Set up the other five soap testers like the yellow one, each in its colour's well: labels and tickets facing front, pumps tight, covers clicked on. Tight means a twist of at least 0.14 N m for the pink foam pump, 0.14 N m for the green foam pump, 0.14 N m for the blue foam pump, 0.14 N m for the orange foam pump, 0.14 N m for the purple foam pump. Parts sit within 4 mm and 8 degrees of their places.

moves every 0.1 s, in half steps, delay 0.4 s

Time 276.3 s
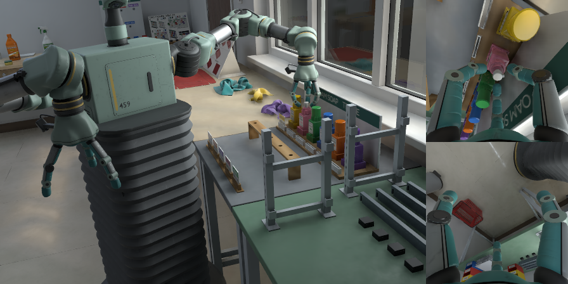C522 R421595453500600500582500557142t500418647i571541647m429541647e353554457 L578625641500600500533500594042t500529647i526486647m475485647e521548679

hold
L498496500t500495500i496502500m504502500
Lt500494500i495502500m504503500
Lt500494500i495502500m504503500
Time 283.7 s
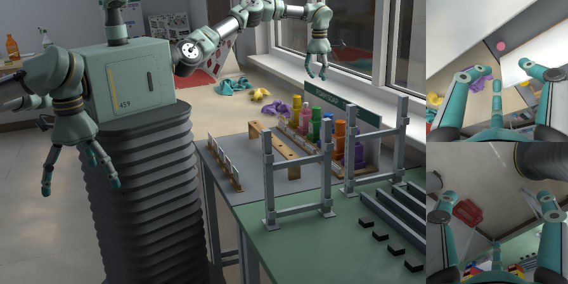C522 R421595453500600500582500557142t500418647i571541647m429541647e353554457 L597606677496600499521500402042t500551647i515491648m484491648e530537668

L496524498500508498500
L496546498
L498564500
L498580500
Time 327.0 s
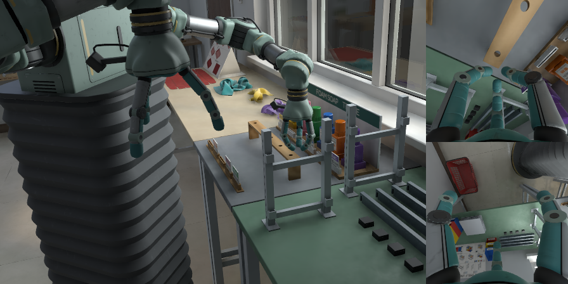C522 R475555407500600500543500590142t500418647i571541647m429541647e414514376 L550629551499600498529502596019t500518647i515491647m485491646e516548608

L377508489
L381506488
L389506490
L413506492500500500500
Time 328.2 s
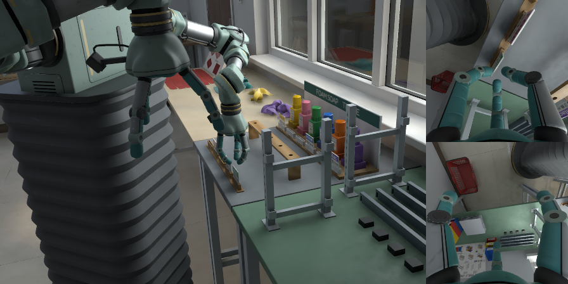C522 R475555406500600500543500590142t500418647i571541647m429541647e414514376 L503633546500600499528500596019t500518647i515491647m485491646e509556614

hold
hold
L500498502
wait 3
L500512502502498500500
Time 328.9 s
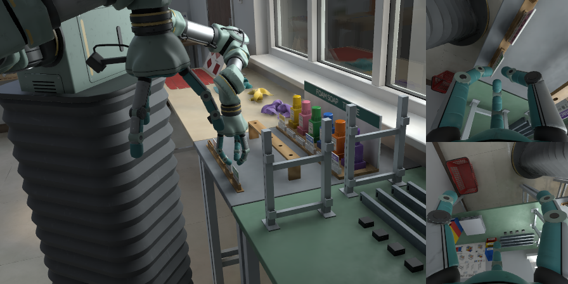C522 R475555407500600500543500590142t500418647i571541647m429541647e414514376 L503634546500600499528501596019t500518647i515491647m485491646e509556614

L500524502
L500536502
L500538502
L498534500
L498524500
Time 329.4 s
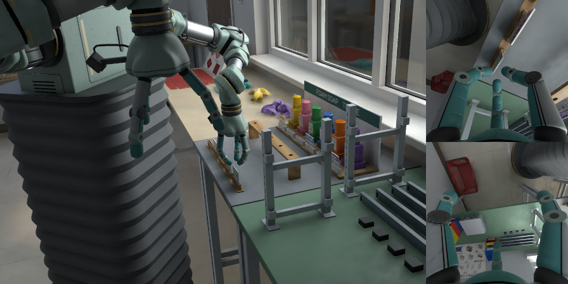C522 R475555407500600500543500590142t500418647i571541647m429541647e414514376 L504634546500600500528500596019t500518647i515491647m485491646e509556614

L498512500
L498504502
hold
hold
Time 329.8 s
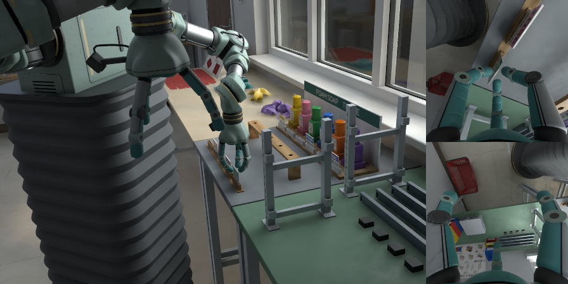C522 R476555407500600500543500590142t500418647i571541647m429541647e414514376 L504641546500600501527500596019t500518647i515491647m485491646e508560612

Lt500495500i496503500m503501501
Lt500494500i495503500m503502501
Lt500494499m504502500
Lt500494500i495503500m505503500
Lt500495500i495503500m505503500
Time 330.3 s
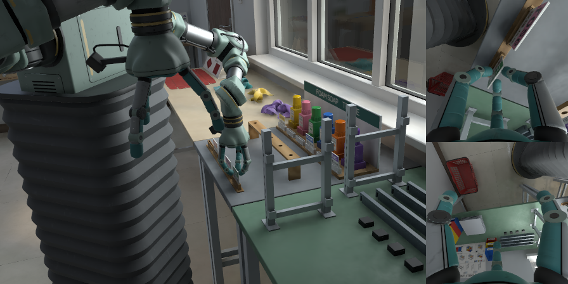C522 R475555407500600500543500590142t500418647i571541647m429541647e414514376 L504643546500600500527500596019t500518647i515491647m485491646e508561612

Lt500495500i495503499m505503500
Lt500501500i499501499m506503500
Lt500497498i495503497m503502498
Lt500493496i489507494m507504495
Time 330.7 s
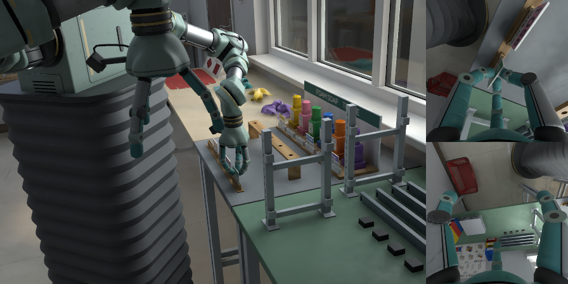C522 R475555407500600500543500590142t500418647i571541647m429541647e414514376 L504643546500600500527500596008t500511647i511494647m489493647e508561612

Lt500488494i484509491m511505492
L498496500t500488494i483510490m513506492
L498480500i484510490
L500462502m513507492e510476503
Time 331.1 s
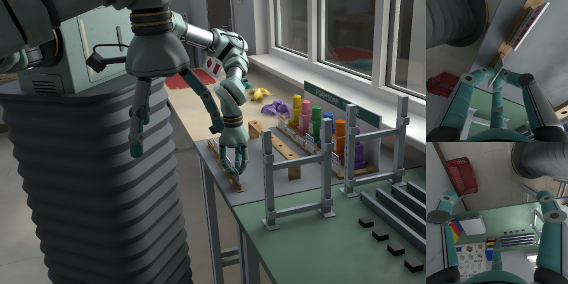C522 R475555407500600500543500590142t500418647i571541647m429541647e414514376 L504643546500600500527500596003t500509647i510494648m493497648e508561612

L509446513
L522444526
L543444550
L560448569
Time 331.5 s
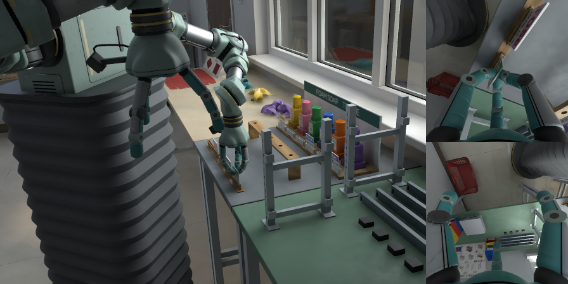C522 R475555407500600500543500590142t500418647i571541647m429541647e414514376 L504642546500600500527500596000t500507646i508494647m494497646e508561612

L576452586
L580456593
L585460595
L585462595
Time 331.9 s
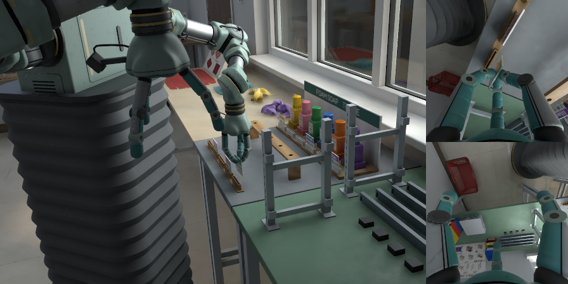C522 R476555406500600500543500590142t500418647i571541647m429541647e414514376 L509632551500600500527500596000t500507646i508494647m494498646e507550620

L585470595
L585476595
L585486595500500498500
L585492595
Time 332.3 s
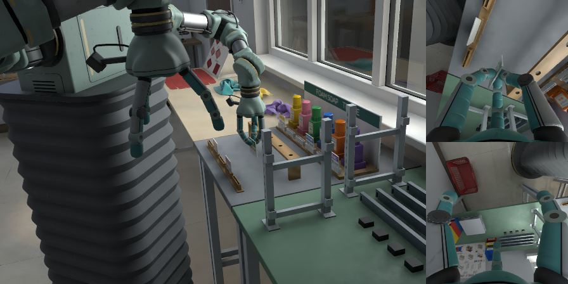C522 R475555407500600500543500590142t500418647i571541647m429541647e414514376 L521626565500600500527500596000t500507646i508494647m494498646e502542628

L585500595
L585506597
L585512595
L582516593e524514478
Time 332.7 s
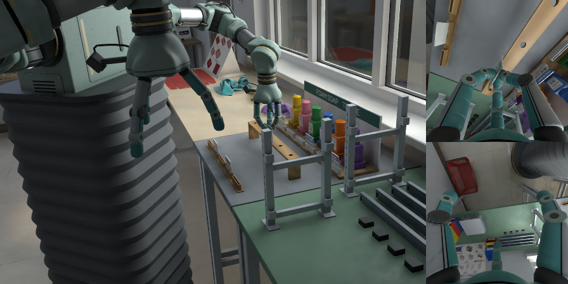C522 R476555407500600500543500590142t500418647i571541647m429541647e414514376 L536622582500600500527500596000t500507646i508494647m493498646e497535634

L580516589e530516471
L574516584502500498500e533520467
L558514567i485511490m513506492e531522467
L540512547
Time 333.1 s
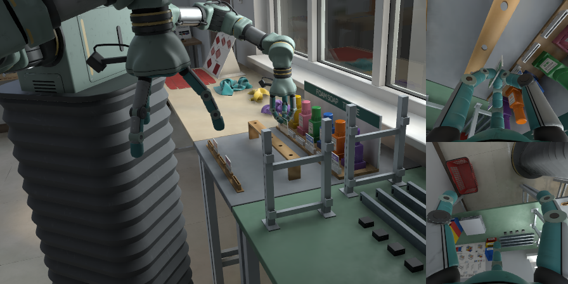C522 R476555407500600500543500590142t500418647i571541647m429541647e414514376 L551623599500600500527500596000t500507646i508494647m493498646e496535634

L520506524
L507504511
L500504502
hold
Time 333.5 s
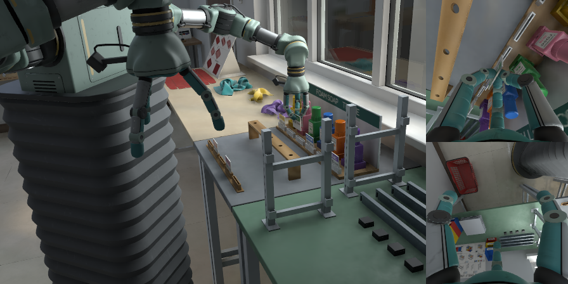C522 R476555407500600500543500590142t500418647i571541647m429541647e414514376 L564626614500600500527500596000t500507646i508494647m493498646e501538629

L498502498
hold
hold
hold
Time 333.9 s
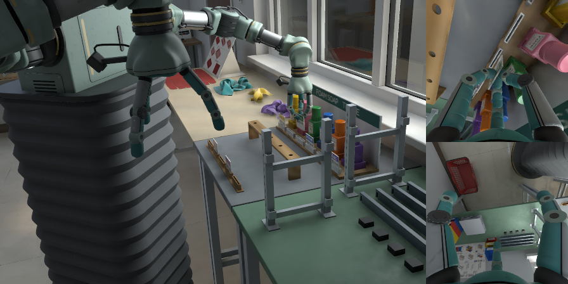C522 R476555407500600500543500590142t500418647i571541647m429541647e414514376 L567628617500600500527500596000t500507646i508494647m494498646e503540627

hold
hold
hold
L494496499
hold
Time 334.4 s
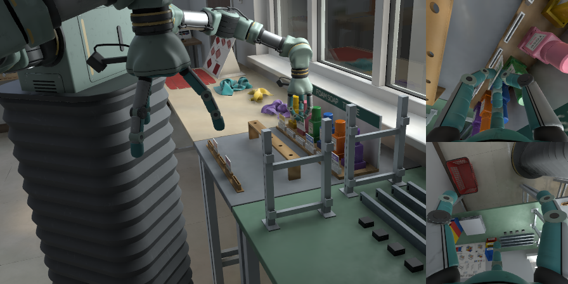C522 R476555407500600500543500590142t500418647i571541647m429541647e414514376 L568629617501600500527500596000t500507646i508494647m494498646e503540627

hold
Lt500489494i486511491
L498496498
hold
L498498498
L498514496500508504500
L498530496501514508500i486511490
L496538496501514508500
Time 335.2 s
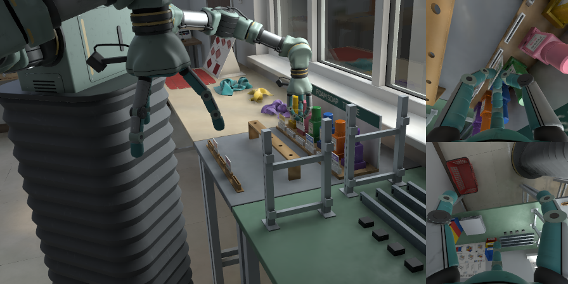C522 R476555407500600500543500590142t500418647i571541647m429541647e414514376 L567629617501600500527500596000t500507646i508495647m494498646e503540627

L496534498
L496524500
L498518498
L498516500
L498518498
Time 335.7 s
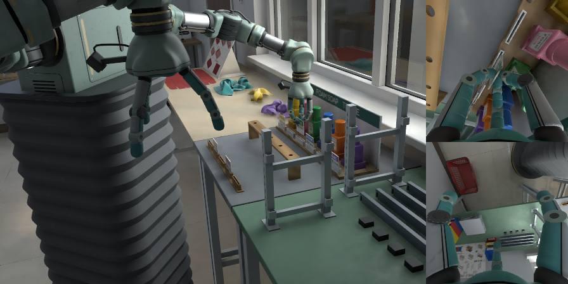C522 R476555407500600500543500590142t500418647i571541647m429541647e414514376 L567633616497600500533501594000t500507646i508495647m494498646e506543624

L500518500
L500514498
L500508500
hold
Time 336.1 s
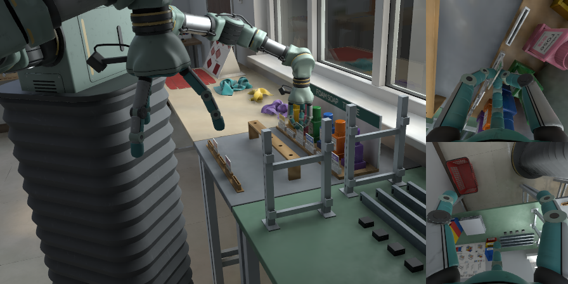C522 R476555407500600500543500590142t500418647i571541647m429541647e414514376 L567638617496600501534501594000t500507646i508495647m494498646e506546622

hold
hold
Lt500492495i490509493m510505494
Lt500497499i496503498m503502498
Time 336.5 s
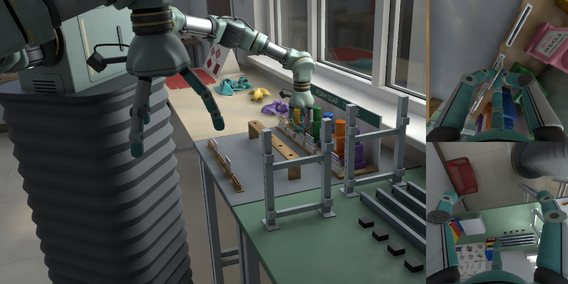C522 R476555407500600500543500590142t500418647i571541647m429541647e414514376 L568641617496600501534501594000t500507646i508495647m494498646e507548620

Lt500501500i501500500m499500500
Lt500502500i502499500m498499500
Lt500503500i502499500m497498500
Lt500504500i503498500m497498500
Lt500508500i506497499m493495500
L496496500i505498499
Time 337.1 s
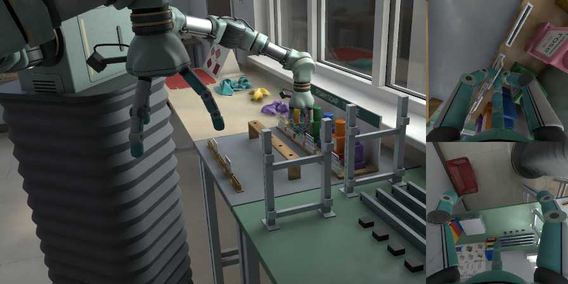C522 R476555407500600500543500590142t500418647i571541647m429541647e414514376 L568641617497600501534501594003t500509647i510494648m492497646e507548620

Li503499499
Lm498498501
L496492498
L498470498
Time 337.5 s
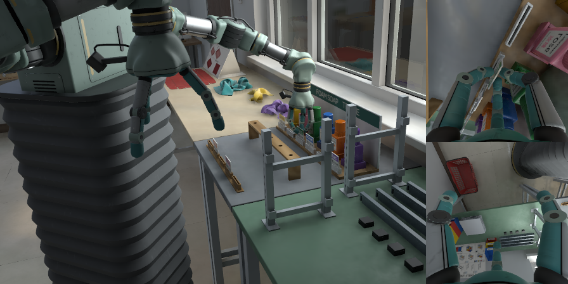C522 R476555407500600500543500590142t500418647i571541647m429541647e414514376 L568641617497600501534501594014t500515647i514492647m488494646e507548620

L496446498
L484434497
L464440497
L433454494500498498500
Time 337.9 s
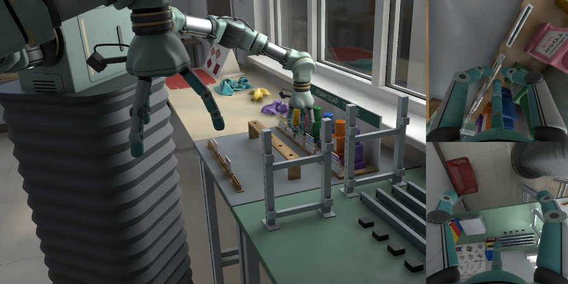C522 R476555407500600500543500590142t500418647i571541647m429541647e414514376 L567641617497600501534501594020t500518647i516491646m484491647e507548620

L409468492
L388480488
L378490487498498500500
L376496485498496500500
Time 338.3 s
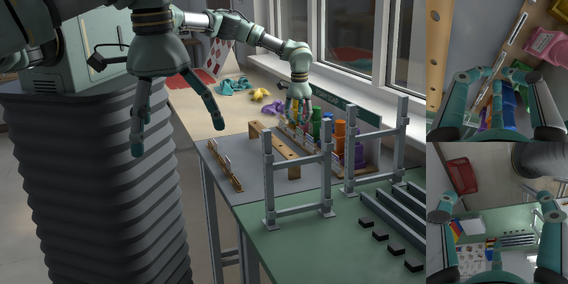C522 R476555407500600500543500590142t500418647i571541647m429541647e414514376 L564631616497600501534500594020t500518647i516491646m484491647e504542626

L374502487498496500500
L374504485498496500500
L374506487
L374506485498496500500
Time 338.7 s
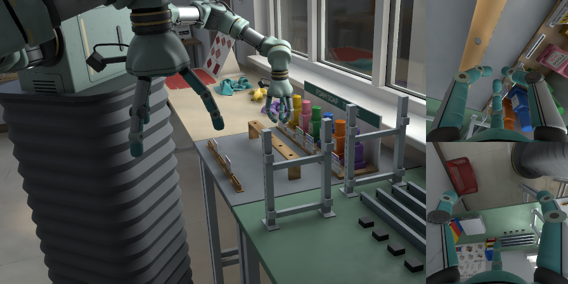C522 R475555407500600500543500590142t500418647i571541647m429541647e414514376 L543628614498600501532500595020t500518647i516491646m484491647e490531639

L376506487
L376506487500496498500
L376508487e469476515
L380508486e471486513
